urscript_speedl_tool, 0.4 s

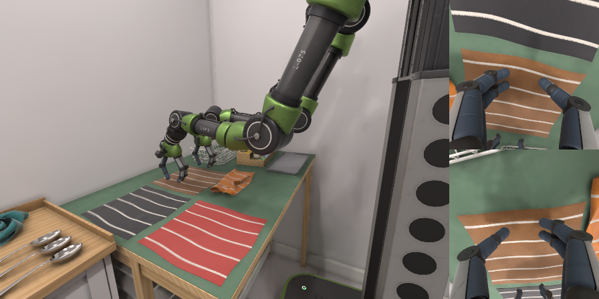R -108 302 946, 2 100 0, 84 -1 -55, 48, tips 0 -33 145, 12 32 146, -12 32 146. L -214 303 780, 1 100 -1, -90 2 44, 47, tips 0 33 145, 12 -32 146, -12 -32 146. Base. Camera 1127, -1 25 97, 100 4 0

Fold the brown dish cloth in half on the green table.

speedl(in_tool([-0.001, 0.000, 0.008, 0.00, 0.00, 0.00]), a=5) # right
rq_move(158) # right
set_thumb([0.000, 0.000, 0.000]) # right
set_index([0.000, 0.000, 0.000]) # right
set_middle([0.000, 0.000, 0.000]) # right
speedl(in_tool([0.000, 0.002, 0.009, 0.00, 0.00, 0.00]), a=5) # left
rq_move(158) # left
set_thumb([0.000, 0.000, 0.000]) # left
set_index([0.000, 0.000, 0.000]) # left
set_middle([0.000, 0.000, 0.000]) # left
set_base([0.000, 0.000, 0.000])
